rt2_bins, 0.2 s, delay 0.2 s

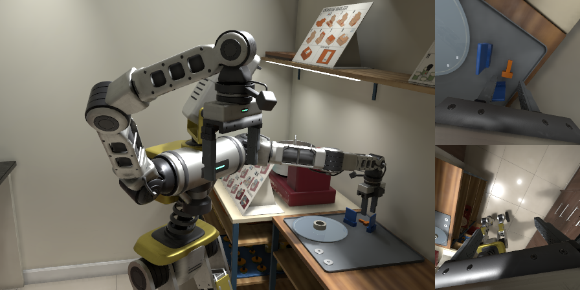R 402 -280 517, 0 0 -100, 0 -100 0, 110. L 328 698 67, 0 0 -100, 31 95 0, 44. Base. Camera 832 -807 749, -64 72 -27, 74 67 2

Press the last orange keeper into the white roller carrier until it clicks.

0 128 128 128 128 128 128 0 128 128 116 128 128 128 153 128 128 128
